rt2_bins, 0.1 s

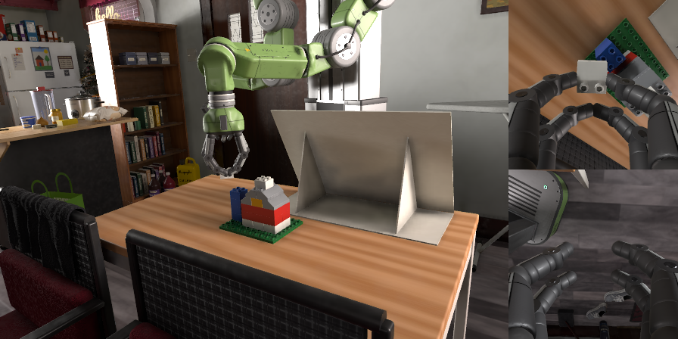R 157 -405 121, 0 0 -100, 48 -88 0, 40, tips 19 -28 147, 18 28 147, -18 28 147, -18 -28 147. L 394 167 142, 0 0 -100, -92 39 0, 25, tips 18 18 146, 18 -22 146, -18 -4 141, -18 5 141. Base. Camera 731 924 358, -46 -85 -25, -87 49 -6

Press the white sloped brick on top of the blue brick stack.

0 128 128 128 128 128 128 174 128 128 128 128 128 128 128 128 128 128 128 128 122 129 128 129 128 158 235 128 128 128 128 128 128 128 128 128 128 128 128 128 128 128
